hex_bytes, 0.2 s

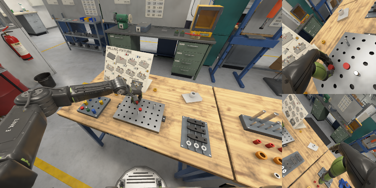R 464 96 216, 0 100 0, -2 0 100, 96, tips 15 -12 123, 21 106 124, 4 106 125, -13 107 122, -28 104 102. L -30 517 425, -1 100 -1, -69 -1 -72, 14, tips 15 -31 124, 24 -60 126, 6 -60 125, -10 -43 56, -22 -42 50. Base. Head -1 46. Camera 572, 0 72 69, 100 0 0

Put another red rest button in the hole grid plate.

8008008008008008000008008008008008008008008008008008008008008008007FC80481A800800800FFF800800800800800800800800800800800800800800800800800800800800
